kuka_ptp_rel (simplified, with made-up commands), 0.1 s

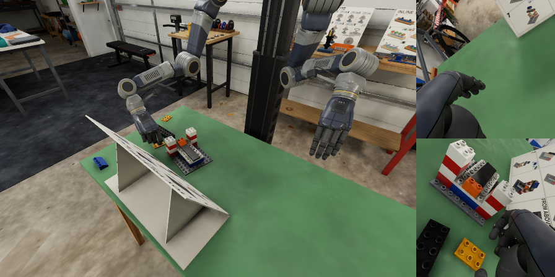R joints 15 33 -9 49 42 -83 -95, 521 -178 27, 0 0 -100, 15 99 0, 29, tips 16 16 107, 16 78 107, 6 43 74, -10 40 66, -21 39 59. L joints 24 -14 32 125 33 -86 -41, 289 371 165, 0 0 -100, -99 -11 0, 96, tips 15 12 123, 21 -106 124, 4 -106 125, -13 -107 122, -28 -104 102. Torso joints 661. Base. Camera 855 416 563, -58 -51 -63, -65 76 -2

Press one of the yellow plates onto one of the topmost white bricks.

; hold
